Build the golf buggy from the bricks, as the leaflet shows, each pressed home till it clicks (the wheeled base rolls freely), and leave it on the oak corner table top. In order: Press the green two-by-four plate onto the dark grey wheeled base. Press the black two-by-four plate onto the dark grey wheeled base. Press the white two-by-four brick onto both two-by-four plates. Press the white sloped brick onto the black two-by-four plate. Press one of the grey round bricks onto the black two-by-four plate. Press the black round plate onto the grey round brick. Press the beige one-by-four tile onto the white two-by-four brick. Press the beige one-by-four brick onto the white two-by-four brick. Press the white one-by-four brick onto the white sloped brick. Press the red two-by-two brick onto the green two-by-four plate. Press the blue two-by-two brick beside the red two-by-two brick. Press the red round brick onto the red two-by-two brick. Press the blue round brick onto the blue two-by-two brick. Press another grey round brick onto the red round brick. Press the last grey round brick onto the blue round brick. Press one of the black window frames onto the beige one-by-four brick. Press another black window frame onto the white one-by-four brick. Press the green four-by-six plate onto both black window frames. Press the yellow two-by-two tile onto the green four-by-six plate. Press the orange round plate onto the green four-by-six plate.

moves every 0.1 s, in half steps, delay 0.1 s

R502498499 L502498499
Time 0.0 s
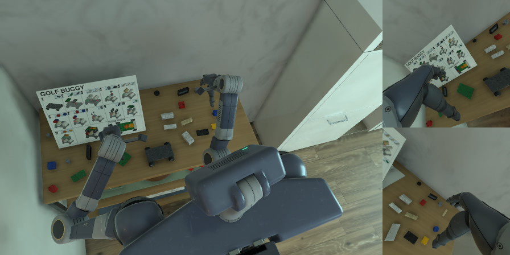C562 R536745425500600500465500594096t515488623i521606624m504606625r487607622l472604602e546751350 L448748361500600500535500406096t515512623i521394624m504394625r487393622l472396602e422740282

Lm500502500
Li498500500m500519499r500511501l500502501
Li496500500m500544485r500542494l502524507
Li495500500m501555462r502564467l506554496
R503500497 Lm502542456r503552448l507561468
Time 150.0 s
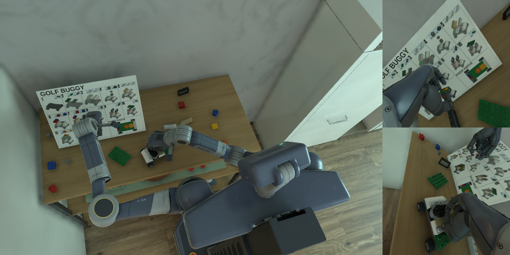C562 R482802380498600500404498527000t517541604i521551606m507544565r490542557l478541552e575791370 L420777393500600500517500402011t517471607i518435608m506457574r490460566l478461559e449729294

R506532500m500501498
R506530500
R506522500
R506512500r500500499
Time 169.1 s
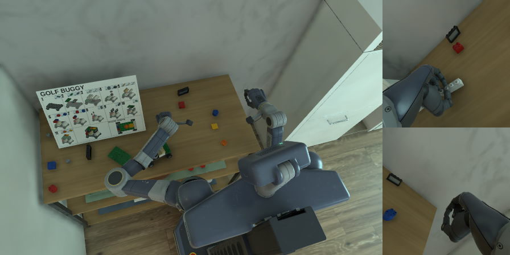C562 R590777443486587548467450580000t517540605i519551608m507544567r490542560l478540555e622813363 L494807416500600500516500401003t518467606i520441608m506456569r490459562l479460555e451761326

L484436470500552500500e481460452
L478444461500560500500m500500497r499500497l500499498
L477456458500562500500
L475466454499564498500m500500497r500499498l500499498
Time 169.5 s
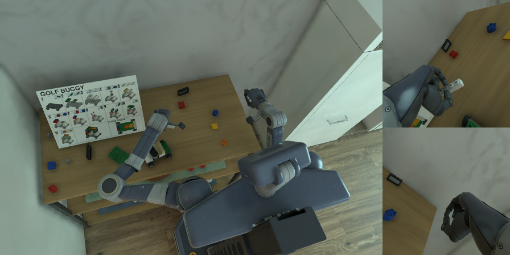C562 R590777443486586548467450580000t517540605i519551608m507544567r490542560l478540555e622813363 L490795409499600500477499403003t518467606i520441608m506456565r490459558l479459553e448755314

L474472450499564498500
L470478445499564498500
L468484440500564500500m500499499r499499499
L463490429500560500500e502508471
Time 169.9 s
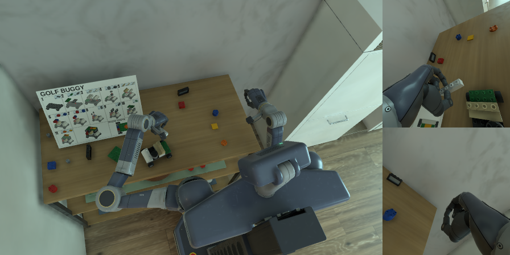C562 R590777443486587548467450580000t517540605i519551608m507544567r490542560l478540555e622813363 L483789398500600500434500425003t518467606i520441609m506456563r490459557l478459551e448758307

Ri500498499 L458500420497554499500e501504465
L454516417497534499500e506514450
L458530422e514526437
L472538445e514524449
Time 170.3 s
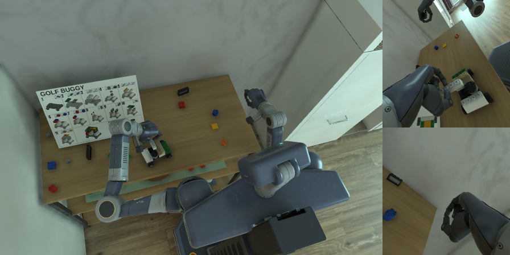C562 R590777443486587548467450580000t517540605i519551608m507544567r490542560l478540555e622813363 L474791381500600501413500450004t518467606i520441609m506455563r490458556l478459551e450762295

L486538471
L496522489
L501506497
hold
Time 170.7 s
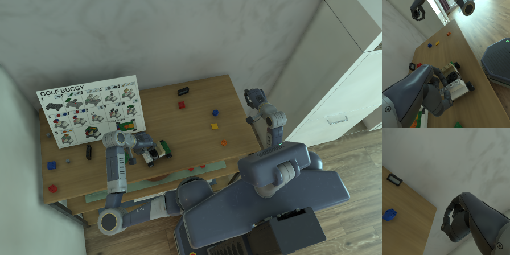C562 R590777443486587548467450580000t517540605i519551608m507544567r490542560l478540555e622813363 L471797375500600500413500450004t518467606i520441609m506455563r490458556l478459551e451765292

hold
L505500502501492502500
L507502508503484501500
L507502506
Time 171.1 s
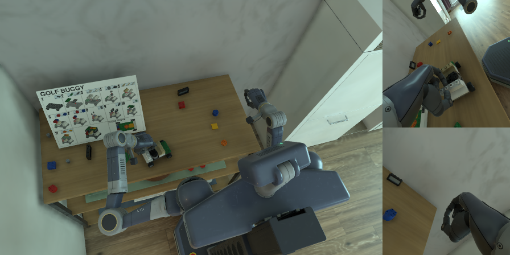C562 R590777443486587548467450580000t517540605i519551608m507544567r490542560l478540555e622813363 L471798376500600500417500445004t518467606i520441609m506455563r490458556l478459551e452765291

L505502502
L504502500
L504502499
L504504499
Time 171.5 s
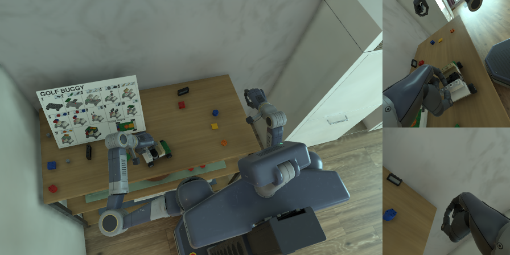C562 R590777443486587548467450580000t517540605i519551608m507544567r490542560l478540555e622813363 L472799377500600501417500444004t518467606i520441609m506455563r490458556l478459551e452766291

L502504499
L502502499
hold
hold
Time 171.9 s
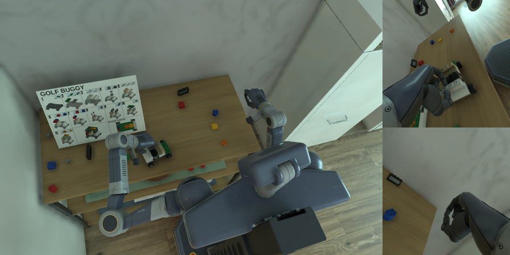C562 R590777443486586548467450580000t517540605i519551608m507544567r490542560l478540555e622813363 L472799377500600501417500444004t518467606i520441608m506455563r490458556l478459551e452767291

hold
Lt502487493r500499499
L501502497t503484491i502517489
L501506497t503483490i502518488
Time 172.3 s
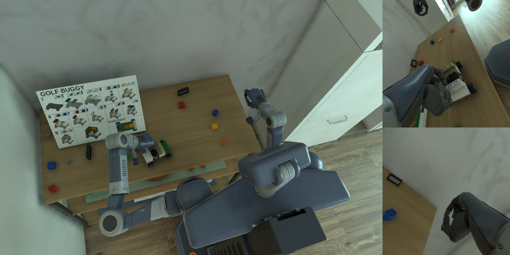C562 R590777443486587548467450580000t517540605i519551608m507544567r490542560l478540555e622813363 L472799377500600501417500444004t518467606i520441608m506455563r490457556l478459551e452767291

L502508499
L502512499
L501514497
L499516498
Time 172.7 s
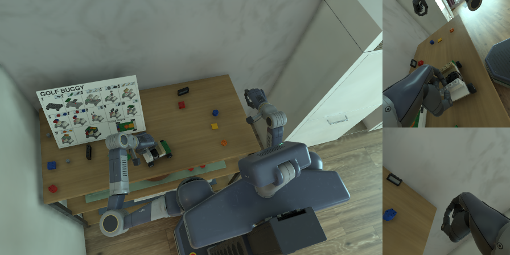C562 R590777443486586548467450580000t517540605i519551608m507544567r490542560l478540555e622813363 L472800377500600501417501444004t517467606i519441608m506455563r490457556l478459551e452767291

L499518498
hold
L499512498498498501500t502483491
L499508498
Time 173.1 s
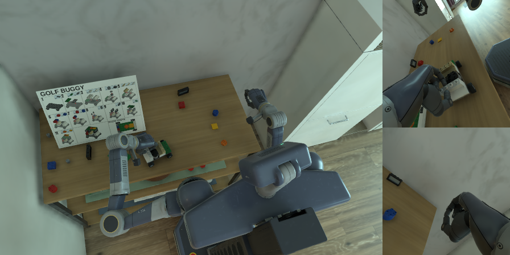C562 R590777443486586548467450580000t517540605i519551608m507544567r490542560l478540555e622813363 L472800377500600501417501444004t518467606i519441608m506455563r490457556l478459551e453768291

L499506498
L499506498
hold
hold
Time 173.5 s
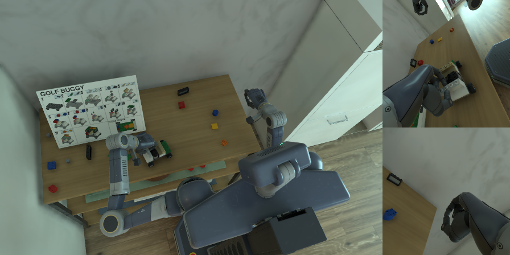C562 R590777443486586548467450580000t517540605i519551608m507544567r490542560l478540555e622813363 L472800377500600501417500444004t518467606i519441608m506455563r490457556l478459551e453768291

hold
L499502498t502485492i503517490
Ri501499499 L499500498t501493497i501508496
L500498500t500501500i501500500
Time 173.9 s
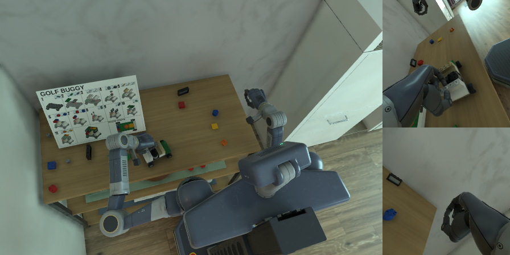C562 R590777443486587548467450580000t517540605i519551608m507544567r490542560l478540555e622813363 L472800377500600500417500444004t517467606i518441608m506455563r490457556l478459551e453767291

L500496500t500502500i500498500
L502496499t500504500i500497500
L502496499t500505501i499496499
L502494499t500503500i500495500m500500501r500500501l500500501
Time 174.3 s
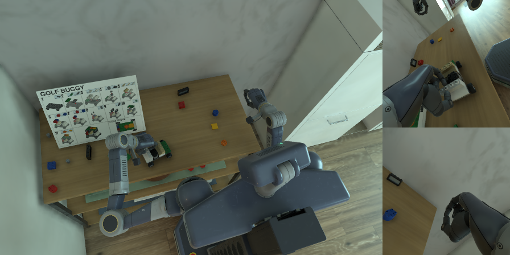C562 R590777443486587548467450580000t517540605i520551607m507544567r490542560l478540555e622813363 L472800377500600500418500443009t517471606i519438608m506455563r490457556l478459551e452767291

L501492497t500501500i499497500m500501505r500502504
L503484497m500501506r500501503l501502505e496486500
L504478500m500500506r500502506l500501503
L511474517500492500500m500500506r500501505l501503504
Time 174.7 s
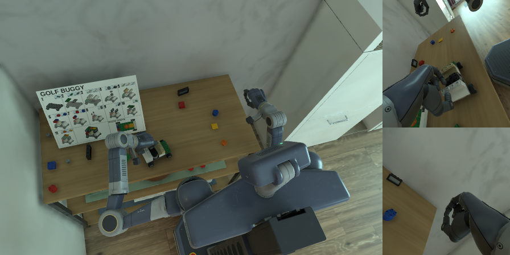C562 R590777443486586548467450580000t517540605i520551607m507544567r490542560l478540555e622813363 L472797377500600500418500443011t518472606i518435608m506456568r490459560l478460555e452765291

Ri500498499 L521474537500482500500m500500505r500500504l501502503
L534480564500468500500m500501504r500500502l501501503
L547484587500456500500m500500502r500500502e486478557
L554488599500452500500r500500502e486470572
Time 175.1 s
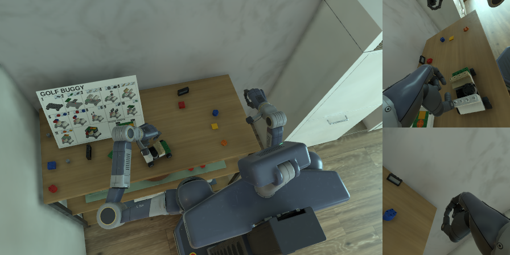C562 R590777443486587548467450580000t517540605i520551607m507544567r490542560l478540555e622813363 L479792391500600500433500426011t518472606i518435608m506457574r490460564l479462558e449761300

L556494605501452502500l500500501e490472584
L555498607503452501500r500500501e498472593
L555502607502452499500e506466603
L556506605502452499500l500499501e517470609
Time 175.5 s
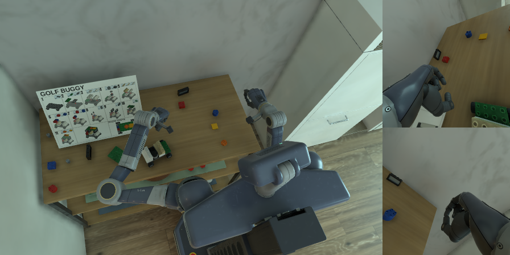C562 R590777443486587548467450580000t517540605i520551607m507544567r490542560l478540555e622813363 L491792414500600499464499407011t518472606i518435608m506456574r490460566l479462559e448754321

L556510605503452501500
L555516607503452501500
L554524604503452501500
L550532594501452502500
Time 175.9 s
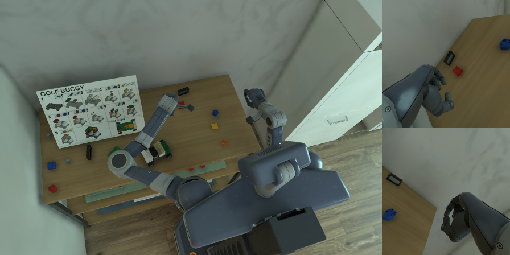C562 R590777443486587548467450580000t517540605i520551607m507544567r490542560l478540555e622813363 L503796438500600499499499400011t518472606i518435608m506456574r490460566l478461560e458751347

L543540582501456502500e571502592
L528542555503470501500e554508560
L514538529503484501500e531514529
L504524509
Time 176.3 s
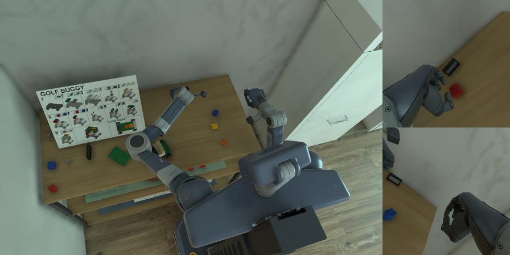C562 R590777443486587548467450580000t517540605i520551607m507544567r490542560l478540555e622813363 L510805451500600499522499403011t518472606i518435608m506456574r490460566l478461560e469752361

hold
L499500498
hold
L502502499
L503512497500498500500
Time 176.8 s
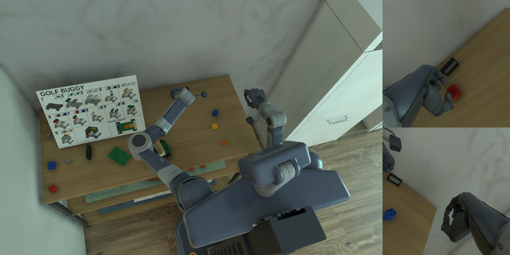C562 R590777443486587548467450580000t517540605i520551607m507544567r490542560l478540555e622813363 L510806451500600500523500403011t518472606i518435608m506456574r490460566l478461560e470753361

L502522495
L503522497500498500500
L501516497
L501510497
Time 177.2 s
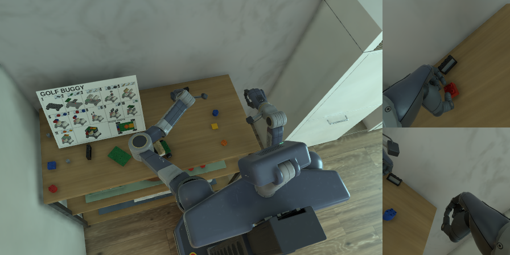C562 R590777443486587548467450580000t517540605i520551607m507544567r490542560l478540555e622813363 L510810451500600499524499403011t518472606i518435608m506456574r490460566l478461560e470755361

L499506498
hold
hold
L501500497t500496500i500504500
L501498497t500495500i500505500
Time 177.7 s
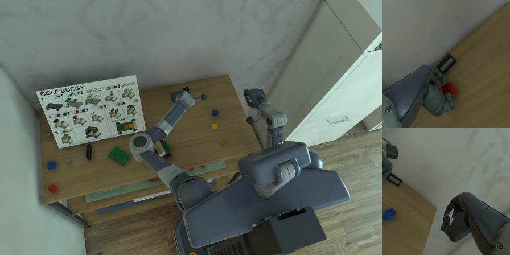C562 R590777443486586548467450580000t517540605i520551607m507544567r490542560l478540555e622813363 L510811451500600500524500403011t518472606i518435608m506456574r490460566l478461560e470756361

Lt500498500
Lt500500499i500501499
L499500498t500498498i500502498m500500498r500500498l501500498
L499502498t500498499i500501499m500500497r500500497
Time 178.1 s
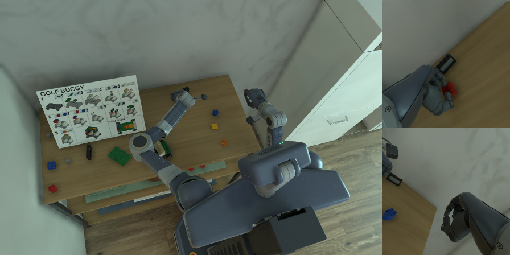C562 R590777443486587548467450580000t517540605i520551607m507544567r490542560l478540555e622813363 L511811451500600499524499403008t517470607i518438608m506456574r490460566l478461560e470756361

Li500502499m500500497l501500497
Lm500500497r500500497
Lm500500497l500500498
Lr500499498l500499498
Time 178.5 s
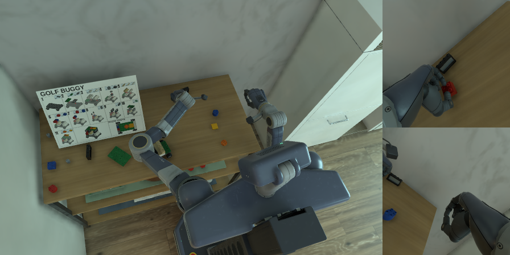C562 R590777443486586548467450580000t517540605i520551607m507544567r490542560l478540555e622813363 L510811451500600500524500403008t517469606i518438607m506456570r490460563l479461557e470756361

hold
L501492497
L501482497t500498499i500503499m500500499r500499499l500500499
L498470490
L492460475501496502500r500500499
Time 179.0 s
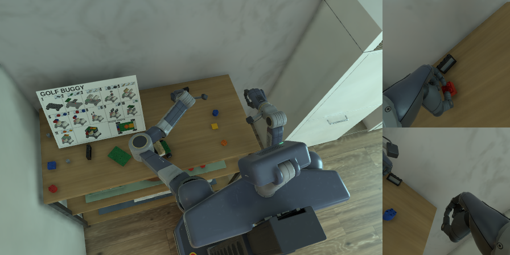C562 R590777443486587548467450580000t517540605i520551607m507544567r490542560l478540555e622813363 L510809451500600499524499403007t517469607i518438608m506456568r490459561l479460555e470755360

L484458448500492500500e467476470
L478462423500490500500e453478452
L473470405500488500500e451486442
L470476396500486500500e452492433
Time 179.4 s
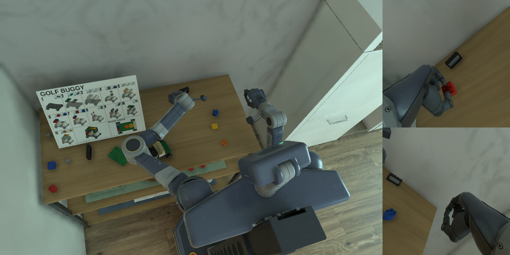C562 R590777443486587548467450580000t517540605i520551607m507544567r490542560l478540555e622813363 L506801438500600500530500405007t517469607i518438608m506456568r490459560l478460554e460750351

L468482392498486501500e454494426
L468488392497486499500e458498422
L470494391497486499500e464500420
L470498391498488501500t501497499i501504499m500500499r500499499l500500499e468500414
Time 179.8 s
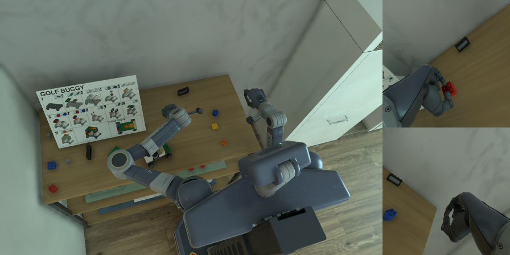C562 R590777443486587548467450580000t517540605i520551607m507544567r490542560l478540555e622813363 L499797414500600501541500409007t517469607i518438608m506456568r490459560l478460554e451750333

L471500400498488501500e475502415
L476504411498488501500m500499498r500499498l500499499e483502423
L482508432498490501500t500496498
L488510453497494499500t500497498
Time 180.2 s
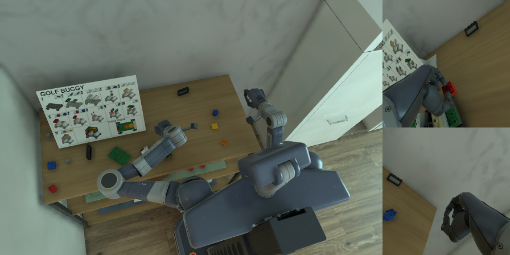C562 R590777443486586548467450580000t517540605i520551607m507544567r490542560l478540555e622813363 L493798393500600501549501413008t518470607i518438608m506456566r490458559l478459553e447750316

L495506476
Lt500498499i500503499m500501501r500501501l501501501
L502500499m500501502
Lr500501502
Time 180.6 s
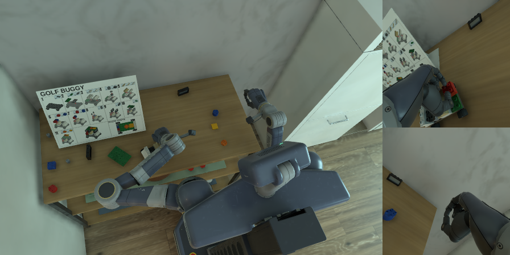C562 R590777443486587548467450580000t517540605i520551607m507544567r490542560l478540555e622813363 L492799389500600500550500414007t518469607i518438608m506456566r490458559l479459553e447751313

Ll500500501
L494500496503502503500
L489502494506506504500
L493504494
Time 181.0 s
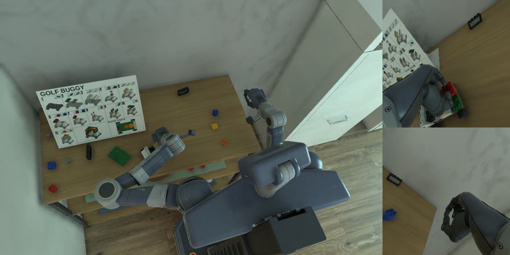C562 R590777443486587548467450580000t517540605i520551607m507544567r490542560l478540555e622813363 L491799389499600501549501413007t518469607i518438608m506456567r490459560l478460555e447751310

L497502497501502502500
L499502498
L501502497
L501504497
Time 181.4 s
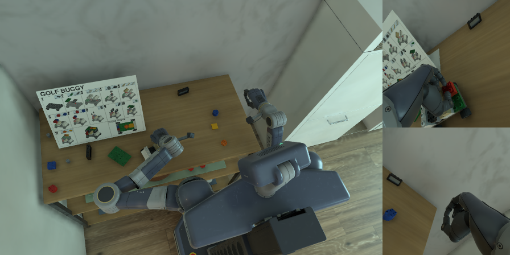C562 R590777443486587548467450580000t517540605i520551607m507544567r490542560l478540555e622813363 L490800388498600502548503412007t518469607i518438608m506456567r490459560l478460555e447752309

L501504497
hold
hold
L502506499497500499500
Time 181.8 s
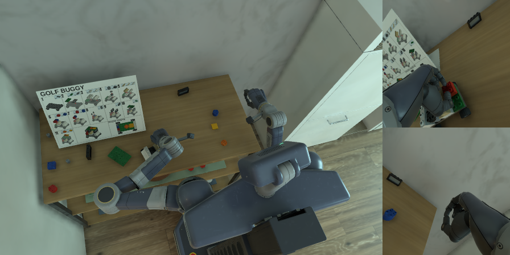C562 R590777443486586548467450580000t517540605i520551607m507544567r490542560l478540555e622813363 L490801388498600502548503412007t518469607i518438608m506456567r490459560l478460555e447752308

L500510500495500498500
L500512500i501504498
L499516498t500497499r500500499
L499516498i501505498m500500499l500500499
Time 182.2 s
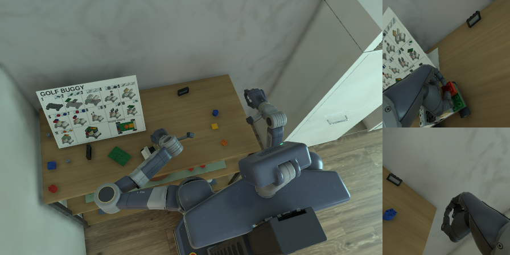C562 R590777442486586548467450580000t517540605i520551607m507544567r490542560l478540555e622813363 L490801388499600500548501412007t518469606i518438608m506456567r490459560l478460555e447752309

L499516498r499499498
Lt499497499l500499499
Lt500497499m500499499
L499510498
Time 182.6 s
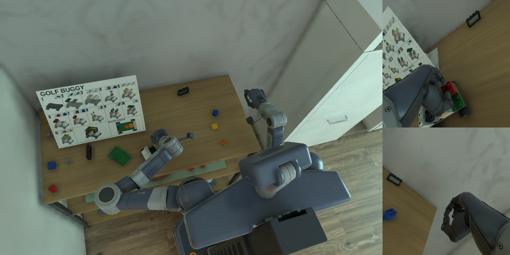C562 R590777442486586548467450580000t517540605i520551607m507544567r490542560l478540555e622813363 L490802388499600500548501412007t518469606i518437607m506456566r490458559l478460554e447753309

L499506498
L499502498
Ri500499499 L499500498
hold
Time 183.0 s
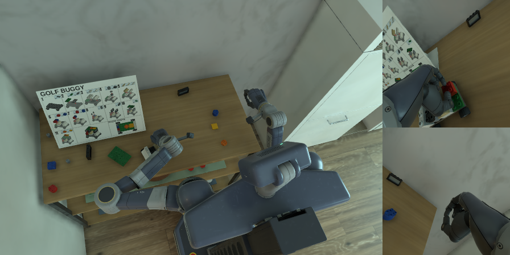C562 R590777443486587548467450580000t517540605i520551607m507544567r490542560l478540555e622813363 L490802388499600500548500412008t518469606i518438607m506455566r490458558l478459553e447753309

L502498499
hold
Li501504499
Lt500497499i501503499m500501501r500500501
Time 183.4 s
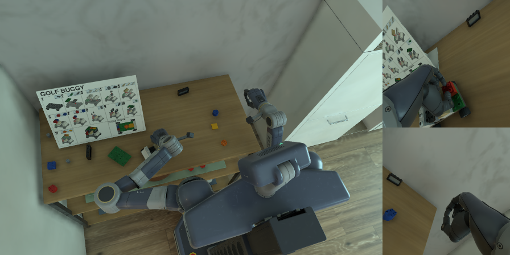C562 R590777443486587548467450580000t517540605i520551607m507544567r490542560l478540555e622813363 L490802388499600500548500412008t518470607i518438608m506455566r490458558l478459553e447753309

Li500503499l501501501
Lm500501502r500501501
Lt500498499i500502499m500500501
L501498497t501500500i501500500m500499499r500500499l500499499
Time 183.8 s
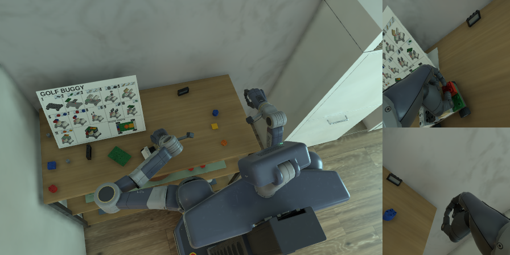C562 R590777443486586548467450580000t517540605i520551607m507544567r490542560l478540555e622813363 L490802388499600500548500412007t518470607i518438608m506456567r490459560l479460554e447753309

L501496497t500501500i500499500
L501494497t500503501i500497500
L502490499t500503500e496490500
L500484500t500501500m500501503r500500502l500500502e500488504
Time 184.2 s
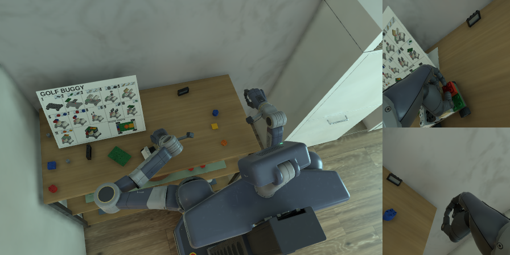C562 R590777443486587548467450580000t517540605i520551607m507544567r490542560l478540555e622813363 L490801388499600500548500412011t518471607i518436608m506455566r490458559l478459553e447752309

L497474499m500501505r500501505l500500503e497484499
Ri500498499 L488462496500496500500t499499499m500500506l501502505e497478493
L468454491500490500500m500500505r500501504l501502503e498474479
L438450484500480500500r500500502l501501503e500478457
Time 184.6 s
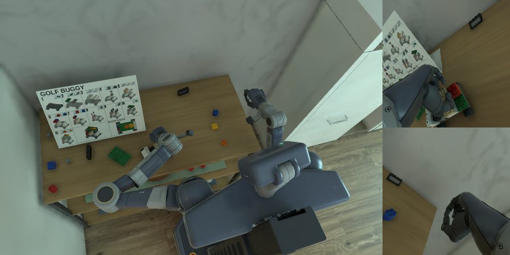C562 R590777443486587548467450580000t517540605i520551607m507544567r490542560l478540555e622813363 L488796388499600500549500413011t518472607i518435608m506456571r490459563l478459556e446748308

Re499500503 L409454478500470500500m500500502r500500502e503480441
L395464475500466500500i499500500l500500501e504484438
Re500502506 L388472473500468500500e509492441
L385478475500468500500e510494449
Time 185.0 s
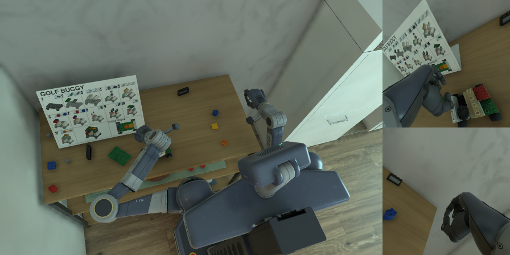C562 R590777443486587548467450580000t517540605i519551607m507544567r490542560l478540555e622813363 L470786384499600499565500424011t517471606i518435608m506456574r490459565l479460559e447744296

L386486472500466500500e509494458
L386490472500466500500e507496469
L384492473501468502500e506500478
L385496475501468502500e504502488
